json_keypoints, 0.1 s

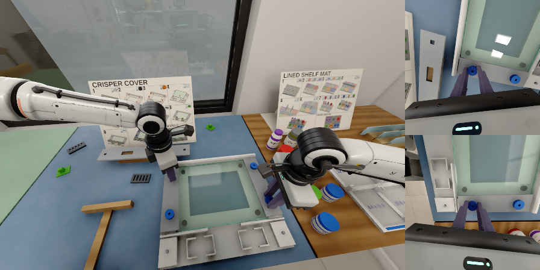R 316 -212 45, 0 0 -100, 100 -2 0, 25. L 398 123 46, 0 0 -100, -87 -49 0, 26. Base. Camera 152 2 499, 71 2 -71, 2 -100 0
{"right": {"points": [316.4, -212.1, 165.5, 293.5, -212.0, 45.5, 338.7, -213.0, 45.4]}, "left": {"points": [398.0, 123.6, 166.1, 377.8, 112.3, 46.2, 417.7, 134.7, 46.1]}, "base": [0.0, 0.0, 0.000]}

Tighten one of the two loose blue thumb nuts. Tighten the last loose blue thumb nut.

{"right": {"points": [316.6, -211.9, 166.6, 286.2, -211.6, 46.7, 346.4, -213.0, 46.5]}, "left": {"points": [397.9, 123.6, 167.2, 371.3, 108.6, 47.2, 424.2, 138.4, 47.1]}}
